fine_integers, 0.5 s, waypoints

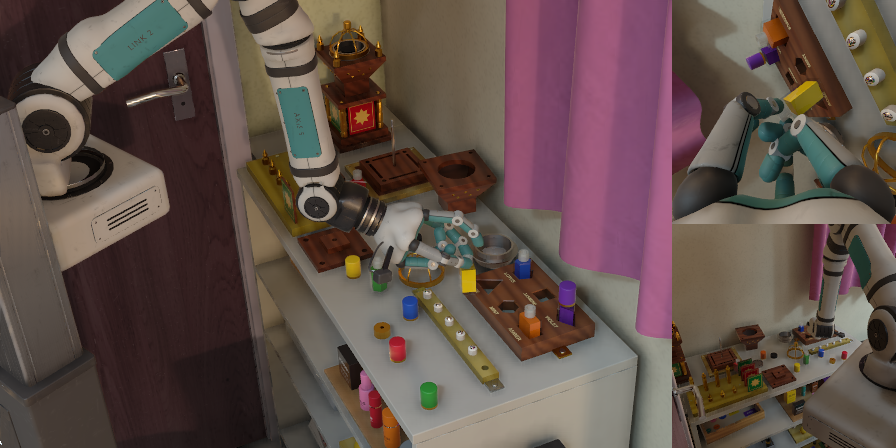R 492 -409 107, 51 -72 -47, 69 67 -28, 14, tips 0 -14 146, -21 7 87, -10 -14 112, -6 13 147, -39 -13 146. Base. Camera -594 -1286 1115, 57 61 -55, 69 -72 -8
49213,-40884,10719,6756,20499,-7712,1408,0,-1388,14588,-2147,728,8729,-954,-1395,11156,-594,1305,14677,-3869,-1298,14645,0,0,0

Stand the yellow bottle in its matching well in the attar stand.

56139,-49296,9581,1982,21286,-4885,48,0,-703,14214,-2013,655,9335,-1150,-1644,10477,-246,304,14149,-3862,-1301,14640,-1,2,-1
